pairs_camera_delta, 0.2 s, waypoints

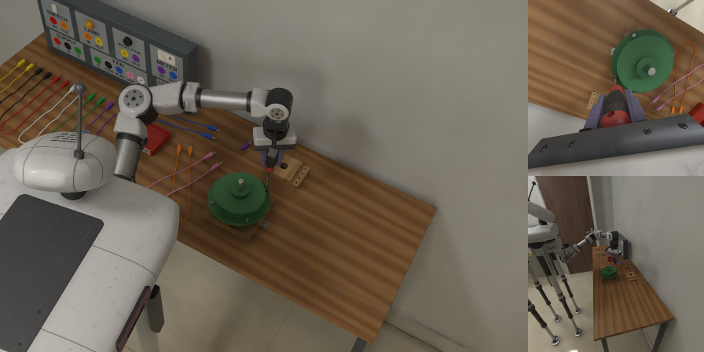R 20 -41 1769, -8 62 78, -99 5 -15, 32. Base. Camera 1569, 8 -62 -78

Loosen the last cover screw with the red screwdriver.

position x=+1 y=-2 z=-3 rotation rx=+0.3 ry=+1.7 rz=+1.3 grip=-32 | base forward=+0 left=+0 turn_left=+0.0
